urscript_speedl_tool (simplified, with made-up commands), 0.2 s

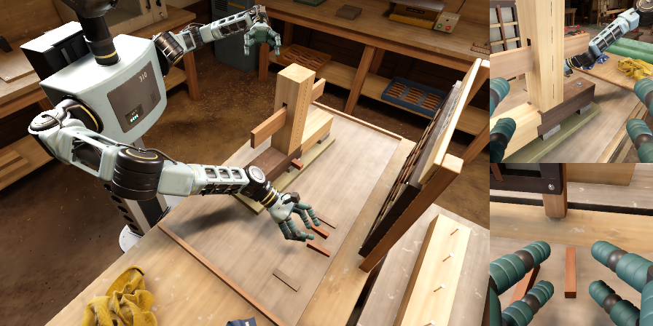R 179 709 373, 76 50 -42, -49 0 -87, 30, tips 19 -23 131, 19 23 131, -19 23 131, -19 -23 131. L 62 458 957, 3 13 -99, -100 -3 -3, 95, tips 19 56 131, 19 -55 131, -19 -55 131, -19 55 131. Base. Camera 807, 0 75 66, 100 0 0

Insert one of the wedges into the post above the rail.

right: speedl(in_tool([-0.010, -0.002, 0.011, 0.00, 0.00, 0.00]), a=5)
right: rq_move(185)
right: set_thumb([0.000, 0.000, 0.000])
right: set_index([0.000, 0.000, 0.000])
right: set_middle([0.000, 0.000, 0.000])
right: set_ring([0.000, 0.000, 0.000])
left: speedl(in_tool([0.000, 0.000, 0.000, 0.00, 0.00, 0.00]), a=5)
left: rq_move(37)
left: set_thumb([0.000, 0.000, 0.000])
left: set_index([0.000, 0.000, 0.000])
left: set_middle([0.000, 0.000, 0.000])
left: set_ring([0.000, 0.000, 0.000])
set_base([0.000, 0.000, 0.00])
